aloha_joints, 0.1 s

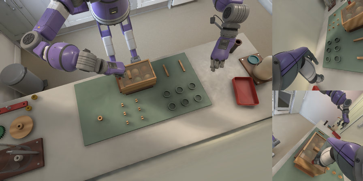R joints 108 47 -74 101 107 -69 -40, 487 -87 120, 2 1 -100, 1 100 1, 0, tips 13 40 125, 17 50 125, 6 44 67, -10 41 59. L joints 140 64 -110 80 109 -51 -44, 615 362 177, 24 20 -95, -64 76 0, 25, tips 16 -19 124, 15 -74 125, 6 -43 74, -10 -40 66. Torso joints 397. Base. Camera 888 -88 825, -38 8 -92, 30 95 -4
[2.440, 1.109, -1.917, 1.401, 1.910, -0.890, -0.775, 0.26, 0.016, -0.019, 0.124, 0.015, -0.074, 0.125, 0.006, -0.043, 0.074, -0.010, -0.040, 0.066, 1.882, 0.821, -1.296, 1.761, 1.861, -1.196, -0.701, 0.00, 0.013, 0.040, 0.125, 0.017, 0.050, 0.125, 0.006, 0.044, 0.067, -0.010, 0.041, 0.059, 0.397, 0.000, 0.000, 0.000]

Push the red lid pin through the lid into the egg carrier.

[2.441, 1.107, -1.916, 1.399, 1.911, -0.892, -0.775, 0.26, 0.015, -0.019, 0.124, 0.015, -0.074, 0.125, 0.006, -0.044, 0.074, -0.010, -0.040, 0.066, 1.881, 0.818, -1.298, 1.758, 1.860, -1.206, -0.698, 0.00, 0.015, 0.049, 0.122, 0.018, 0.041, 0.122, 0.006, 0.044, 0.069, -0.010, 0.041, 0.061, 0.397, 0.000, 0.000, 0.000]
